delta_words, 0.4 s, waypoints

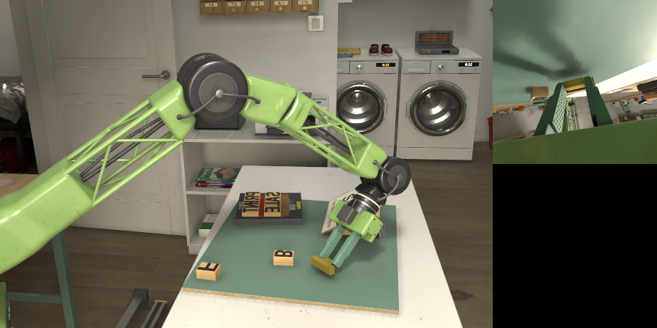R 163 618 1084, -58 71 -39, 56 0 -83, 31. Base. Camera 651, -1 33 94, 100 3 0

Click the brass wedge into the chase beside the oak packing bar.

R left 5 up 44 away 40 tipaway 12 ccw 10 tipleft 3 close 31 B500500500
